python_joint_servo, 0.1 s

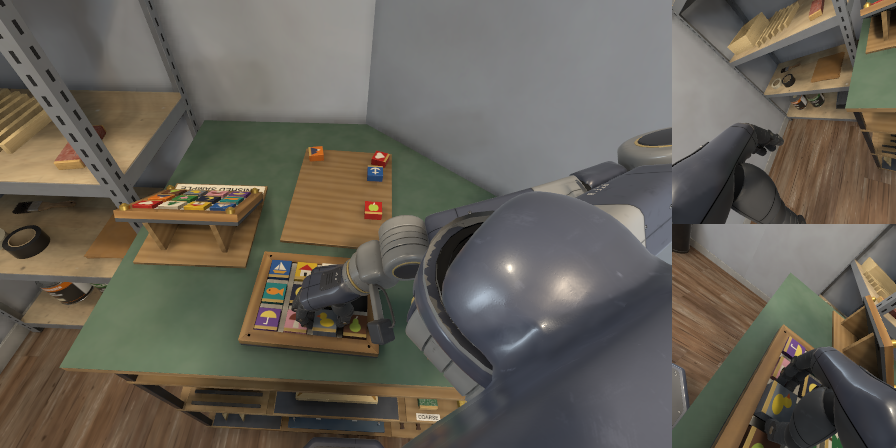R joints 96 90 -126 137 57 -30 9, 281 -204 45, -2 0 -100, 75 67 -1, 38, tips 15 19 124, 23 72 125, 7 72 125, -10 43 56, -22 42 51. L joints 88 63 -55 126 69 -99 20, 373 341 204, 0 0 -100, -100 0 0, 96, tips 15 12 123, 21 -106 124, 4 -106 125, -13 -107 122, -28 -104 102. Torso joints 582. Base. Head -43 49. Camera 89 -53 590, 48 -45 -75, -68 -73 0
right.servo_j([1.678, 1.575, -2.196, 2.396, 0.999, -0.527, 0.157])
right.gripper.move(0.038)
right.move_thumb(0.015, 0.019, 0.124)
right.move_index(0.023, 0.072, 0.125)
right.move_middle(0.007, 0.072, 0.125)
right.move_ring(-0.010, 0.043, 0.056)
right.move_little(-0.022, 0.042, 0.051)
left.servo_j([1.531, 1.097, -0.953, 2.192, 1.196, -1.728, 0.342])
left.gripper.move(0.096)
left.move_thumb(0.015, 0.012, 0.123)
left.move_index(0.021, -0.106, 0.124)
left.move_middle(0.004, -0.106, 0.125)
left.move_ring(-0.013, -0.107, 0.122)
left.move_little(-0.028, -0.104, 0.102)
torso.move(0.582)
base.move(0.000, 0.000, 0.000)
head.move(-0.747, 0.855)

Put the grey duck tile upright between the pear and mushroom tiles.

right.servo_j([1.677, 1.568, -2.202, 2.391, 0.991, -0.527, 0.156])
right.gripper.move(0.023)
right.move_thumb(0.017, 0.031, 0.122)
right.move_index(0.023, 0.067, 0.124)
right.move_middle(0.006, 0.066, 0.123)
right.move_little(-0.021, 0.042, 0.051)
head.move(-0.744, 0.855)
